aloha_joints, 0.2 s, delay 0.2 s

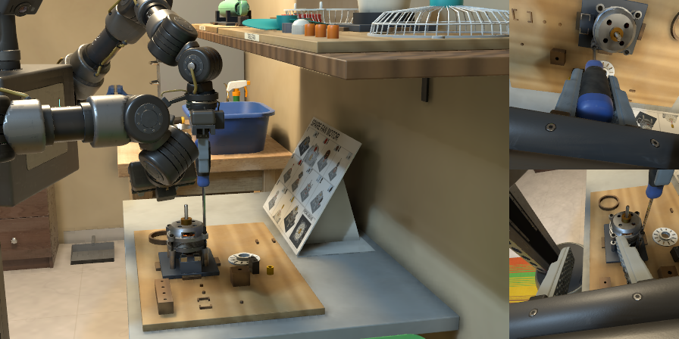R joints 103 57 -101 99 -52 63 -143, 459 -242 240, -34 81 -47, 90 42 7, 52. L joints 133 -17 -128 77 -46 51 -154, 512 -79 247, 0 0 -100, -26 96 0, 29. Torso joints 681. Base. Camera 822 -1457 558, -14 96 -22, 99 14 -1
[2.329, -0.305, -2.228, 1.336, -0.798, 0.893, -2.688, 0.26, 1.804, 1.003, -1.768, 1.724, -0.914, 1.104, -2.493, 0.47, 0.681, 0.000, 0.000, 0.000]

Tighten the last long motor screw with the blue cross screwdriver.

[2.318, -0.291, -2.187, 1.332, -0.863, 0.879, -2.526, 0.00, 1.805, 1.004, -1.767, 1.726, -0.913, 1.103, -2.491, 0.47, 0.681, 0.000, 0.000, 0.000]
